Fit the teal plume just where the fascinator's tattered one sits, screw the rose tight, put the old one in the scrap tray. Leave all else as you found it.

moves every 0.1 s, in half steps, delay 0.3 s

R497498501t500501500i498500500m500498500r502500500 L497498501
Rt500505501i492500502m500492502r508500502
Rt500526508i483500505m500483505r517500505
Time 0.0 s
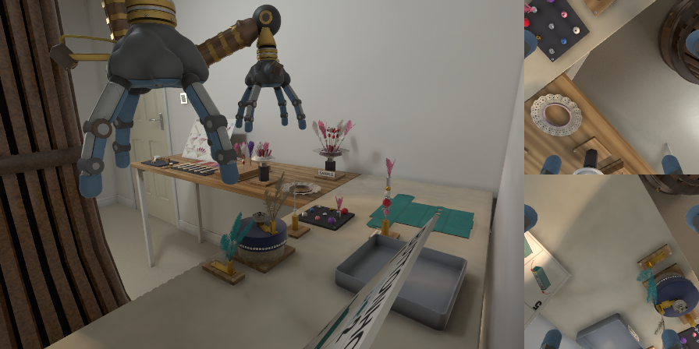C514 R466520348500600500552500586195t500390679i609500679m500609679r391500679e368456315 L506515466500600500448500414196t500610679i610500679m500390679r390500679e407477473

Rt500526507i483500504m500483504r517500504
Rt500527506i483500504m500483504r517500504
Rt500527503i483500503m500483503r517500503
Rt500527501i483500502m500483502r517500502
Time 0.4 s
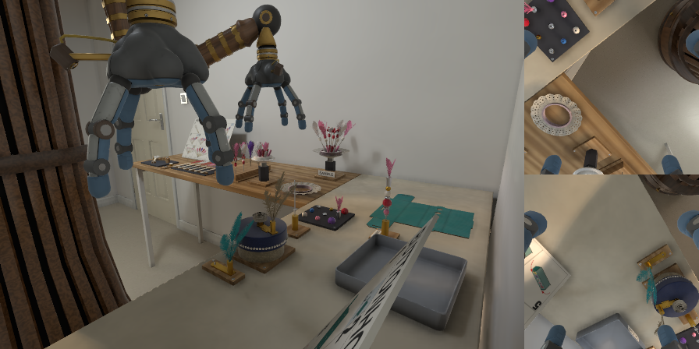C514 R466520349500600500552500586171t500407684i598500682m500598682r402500682e368456315 L506515466500600500448500414196t500610679i610500679m500390679r390500679e407477473

Rt500522499i483500501m500483501r517500501
Rt500514498i483500500m500483500r517500500
Rt500511496i483500499m500483499r517500499
Rt500510496i483500499m500483499r517500499
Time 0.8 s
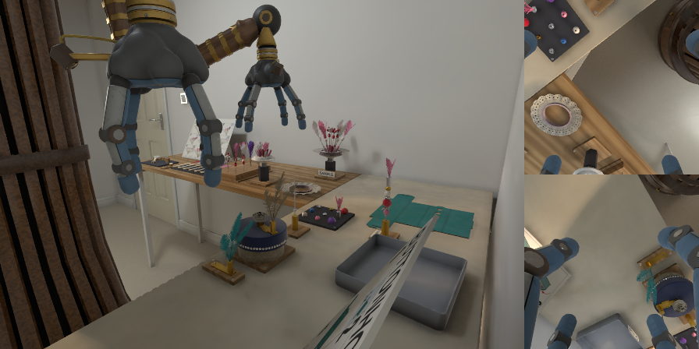C514 R466520348500600500552500586116t500442688i577500686m500577686r423500686e368456315 L506515466500600500448500414196t500610679i610500679m500390679r390500679e407477473

Rt500510495i483500498m500483498r517500498
Rt500510495i483500497m500483497r517500497
Ri484500496m500484496r516500496
Rt500503498i486500497m500484496r514500497
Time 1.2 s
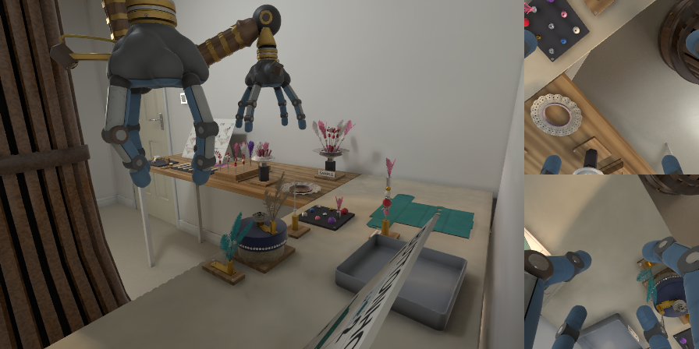C514 R466520349500600500552500586079t500457684i556500685m500556685r444500685e368456315 L506515466500600500448500414196t500610679i610500679m500390679r390500679e407477473

Ri488500497m500484494r512500497
R496498500i489500498m500485494r511500498
Ri492500498m500485493r508500498
R496498500m500486493
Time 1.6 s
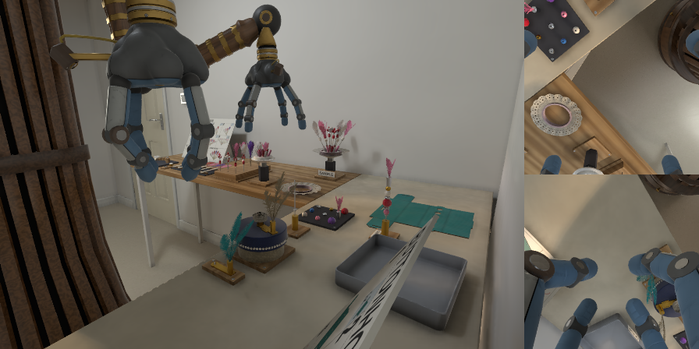C514 R466520348500600500552500586051t500465679i537500681m500536680r463500681e368456315 L506515466500600500448500414196t500610679i610500679m500390679r390500679e407477473

Rm500486492
Rm500486492
Rm500487491 Lt500501498i498500499m500502499r502500499
Rm500487490 Lt500483505i483500505m500517505r517500505
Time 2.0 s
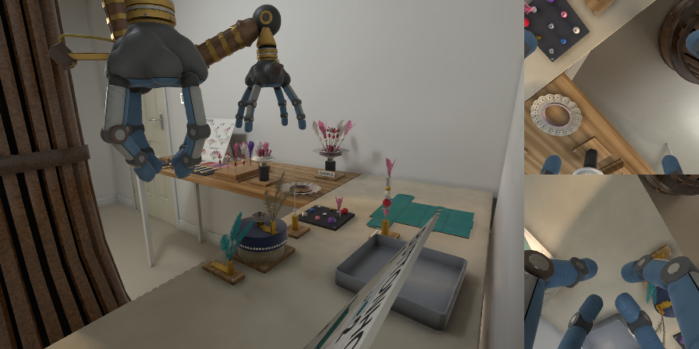C514 R466520348500600500552500586032t500465679i528500679m500517672r472500679e367456315 L506515466500600500448500414196t500610679i610500679m500390679r390500679e407477473

Rm500488490 Lt500474508i483500505m500517505r517500505
Rm500489489 Lt500474507i483500504m500517504r517500504
Rm500489489 Lt500473504i483500503m500517503r517500503
Rm500490488 Lt500473502i483500502m500517502r517500502
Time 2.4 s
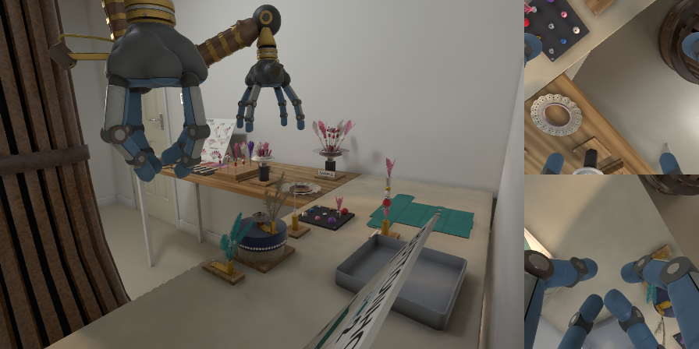C514 R466520348500600500552500586016t500465679i528500679m500501660r472500679e367456315 L506515466500600500448500414182t500600681i601500681m500399681r399500681e407477473

Rm500491488 Lt500473500i483500501m500517501r517500501
Rm500491488 Lt500479498i483500500m500517500r517500500
Rm500492487 Lt500486497i483500500m500517500r517500500
Rm500493487 Lt500488496i483500499m500517499r517500499
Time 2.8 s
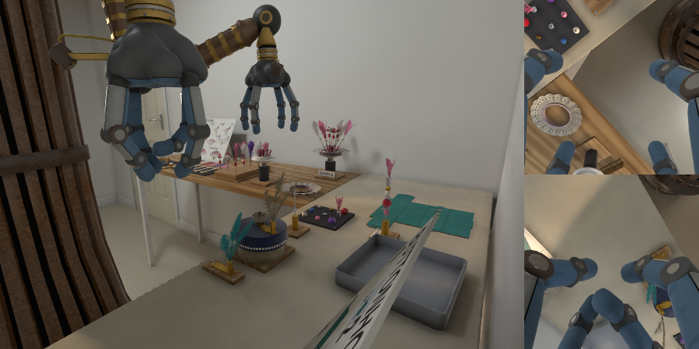C514 R466520348500600500552500586003t500465679i528500679m500488646r472500679e367456315 L506515466500600500448500414124t500564688i580500685m500420685r420500685e407477473

Rm500493487 Lt500489495i483500498m500517498r517500498
Rm500494487 Lt500490494i483500497m500517497r517500497
Rm500496489 Lt500494496i484500496m500516496r516500496
Rm500499492 Li485500496m500516495r515500496
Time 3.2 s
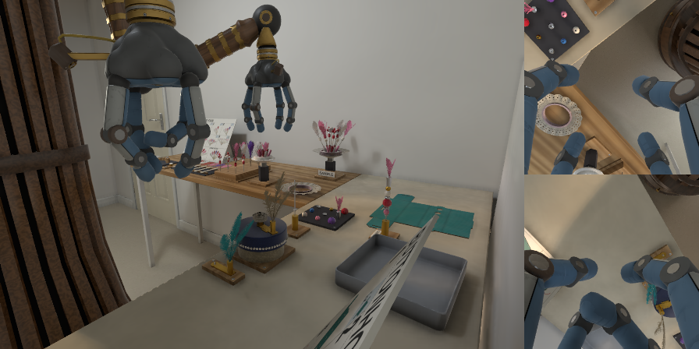C514 R466520348500600500552500586000t500465679i528500679m500478631r472500679e367456315 L506515466500600500448500414082t500543684i559500685m500441685r441500685e407477473

Rm500500494 Li487500497m500516495r513500497
Rm500501495 L496498500m500515494
L496496500m500515493
Lm500515493
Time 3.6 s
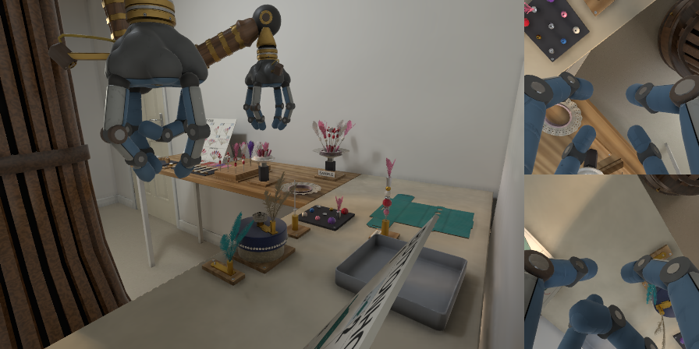C514 R466520348500600500552500586000t500465679i528500679m500474618r472500679e367456315 L506515466500600500448500414054t500535679i539500680m500462679r461500680e407477473

L497498501m500514492
Lm500514492
Lm500513491
Lm500512490 B496501500
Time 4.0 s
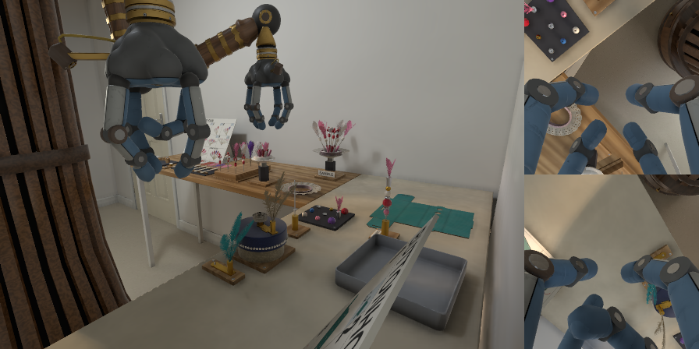C514 R466520348500600500552500586000t500465679i528500679m500474614r472500679e367456315 L506515466500600500448500414035t500535679i533500679m500481671r467500679e407477473

Lm500512490 B487503500
Lm500511489 B475506500
Lm500511489 B462509501
Lm500510489 B452511501
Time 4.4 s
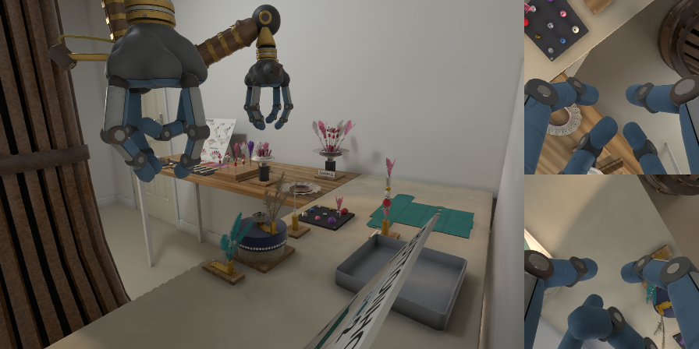C514 R466521349500600500552500586000t500465679i528500679m500474613r472500679e367456315 L505515466500600500448500414019t500535679i533500679m500497660r467500679e406477473

Lm500509491 B445513501
Lm500508492 B442514501
Lm500508493 B441514501
Lm500507493 B443514501
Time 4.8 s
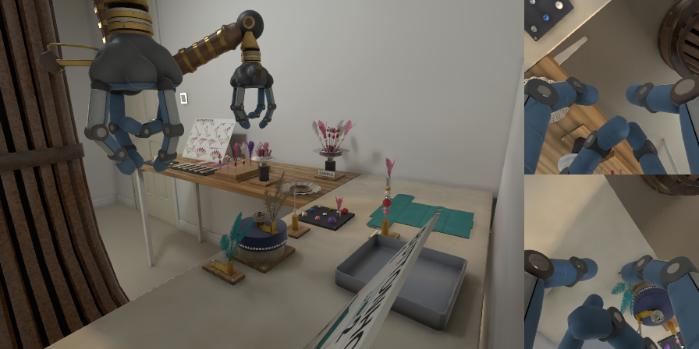C514 R452520362500600500552500586000t500465679i528500679m500474613r472500679e355457326 L491514480500600500448500414005t500535679i533500679m500510647r467500679e394477484

Lm500507492 B447513501
Lm500506494 B455511500
B464508500
B475506501
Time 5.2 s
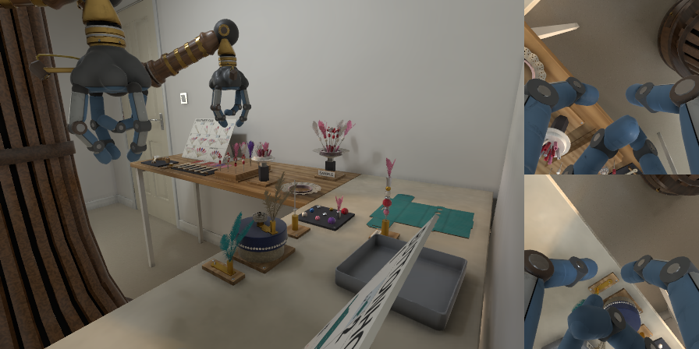C514 R433520382500600500551500586000t500465679i528500679m500474613r472500679e337456345 L472515500500600500449500414000t500535679i533500679m500519638r467500679e376477503

B487503501
hold
hold
hold
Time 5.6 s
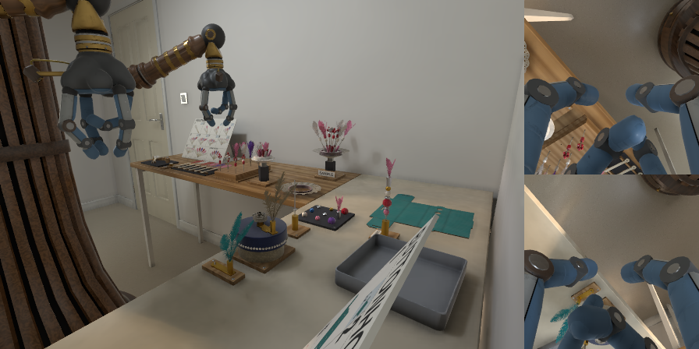C514 R422520393500600500551500586000t500465679i528500679m500474613r472500679e325456357 L461514510500600500449500414000t500535679i533500679m500524633r467500679e364477516

hold
hold
hold
hold
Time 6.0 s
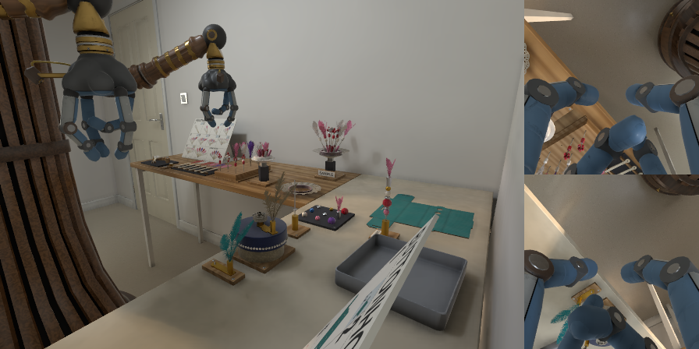C514 R424521391500600500551500586000t500465679i528500679m500474613r472500679e325456358 L463515509500600500449500414000t500535679i533500679m500524633r467500679e363477516

hold
hold
Rt500502500
Rt500509502
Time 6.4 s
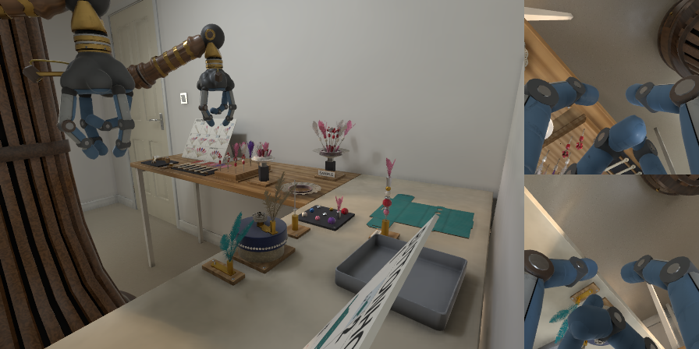C514 R422520393500600500551500586000t500465679i528500679m500474613r472500679e324456358 L461515510500600500449500414000t500535679i533500679m500524633r467500679e362477516

Rt500515498
Rt500517495
Rt500520492
Rt500518492 L497498501
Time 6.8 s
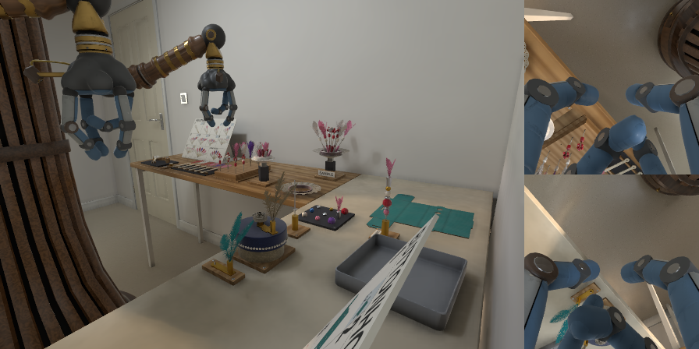C514 R423520392500600500551500586000t500471680i528500679m500474613r472500679e324456358 L462515510500600500449500414000t500535679i533500679m500524633r467500679e363477516

Rt500517492
Rt500517490
Rt500516489
Rt500514490
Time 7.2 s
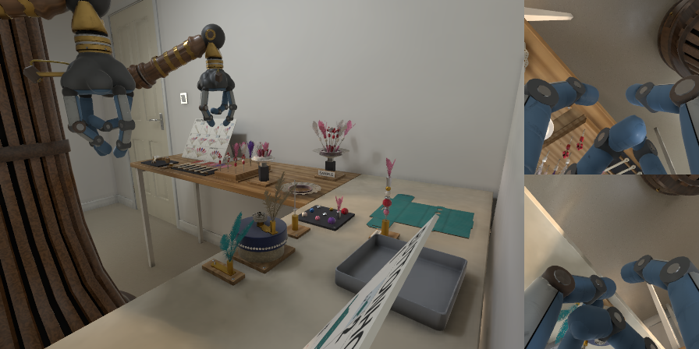C514 R423520392500600500551500586000t500495671i528500679m500474613r472500679e324456358 L461515510500600500449500414000t500535679i533500679m500524633r467500679e363477516

hold
hold
Rt500505494
L497500501
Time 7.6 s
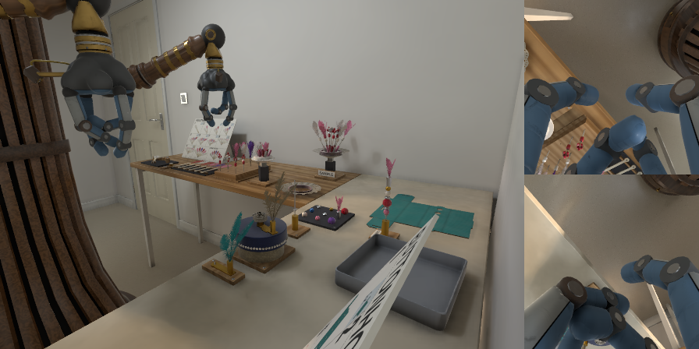C514 R423520392500600500551500586000t500513660i528500679m500476613r472500679e324456358 L461515510500600500449500414000t500535679i533500679m500524633r467500679e363477516

R497506501t500504494e503506499 L497506501e506506499
R497516501t500504494e503516499 L497516501e506518499
R497528501e503528499 L498528499e506530499
R497538501t500503497e503536499 L498538499e503538499
R497548501e502542501 L497548501e501540498
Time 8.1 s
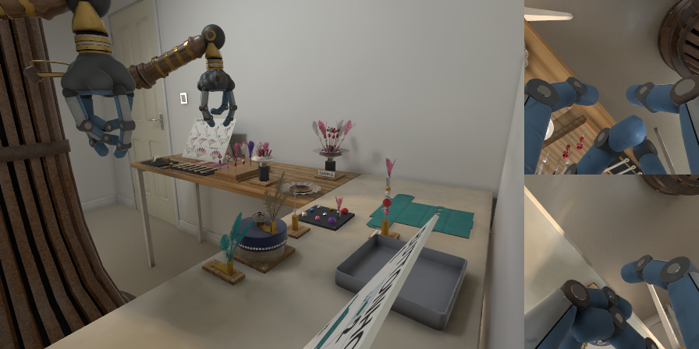C514 R423521392500600500551500586000t500516656i528500679m500476613r472500679e324457358 L461515510500600500449500414000t500535679i533500679m500524633r467500679e362478516

R498548499t500502499e502540501 L497546501e501540498
R497540501t500502499e503538499 L498540499e503540499
R497536501t500503498e503538499 L497536501e504540500
R497538501t500504495e503540499 L497538501e504540500
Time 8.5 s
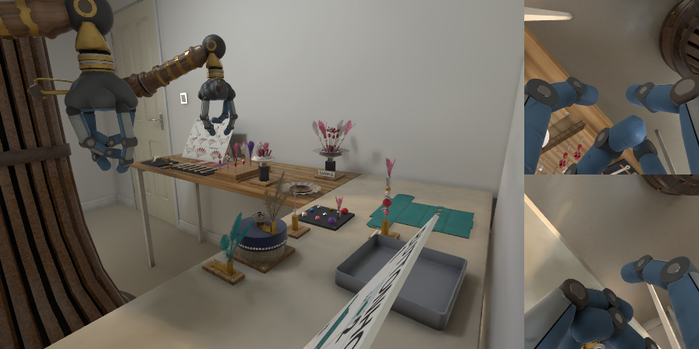C514 R423530393500600500551500586000t500516654i528500679m500476612r472500679e324465358 L461524510500600500449500414000t500535679i533500679m500524633r467500679e362486516

R497538501e503540499 L497538501e504540498
R498538499t500504494e503538499 L498538499e504540498
R498538499e503538499 L497538498e506538499
R497538501e503538499 L497536501e504538500
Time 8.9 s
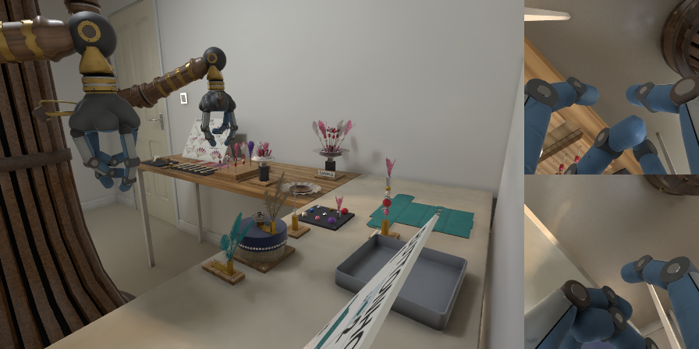C514 R423539393500600500551500586000t500516655i528500679m500477613r472500679e324474358 L461534510500600500449500414000t500535679i533500679m500524633r467500679e362495516

R497538501e503538499 L497538501e504538500
R497536501t500503498e503538499 L497538501e506538499
R497536501e503538499 L497536501e504540498
R498538499t500502499e503538499 L498536499e506540499
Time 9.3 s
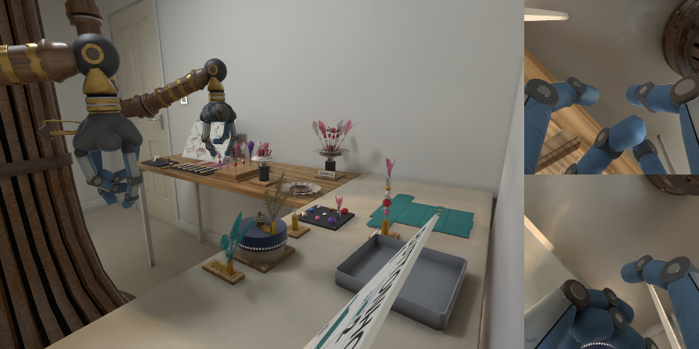C514 R423548392500600500551500586000t500517651i528500679m500476612r472500679e324483359 L461543510500600500449500414000t500535679i533500679m500524633r467500679e362504516

R498532499t500502499e504536498 L498532499e506540499
R497522501t500502499e505532496 L499522502e508536498
Rt500502499
Rt500502500
